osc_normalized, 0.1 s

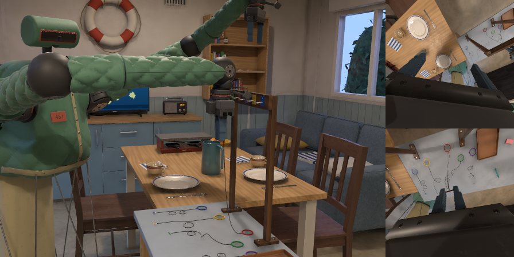R 853 -27 1096, 0 0 -100, 70 -71 0, 19. L 815 402 1427, 0 0 -100, 0 -100 0, 110. Camera 1319 -1123 1322, -45 88 -17, 89 46 1

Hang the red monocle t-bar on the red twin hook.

[-0.005, 0.021, 0.135, 0.000, 0.000, 0.000, 0.82, 0.000, 0.000, 0.000, 0.000, 0.000, 0.000, -1.00]
